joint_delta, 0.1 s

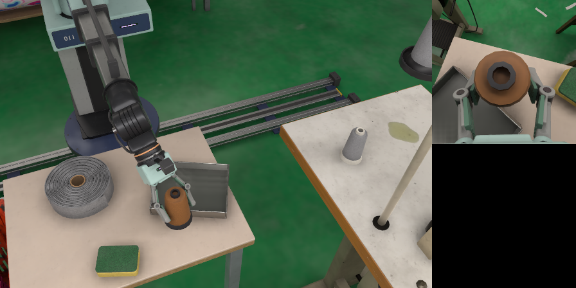R joints -2 88 112 143 15 -47 158, 912 66 105, 65 21 -73, 30 -95 0, 59. Torso joints 508. Camera 1440 -46 941, -61 24 -75, 36 93 0

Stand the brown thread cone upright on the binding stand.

R517468508508510529479491
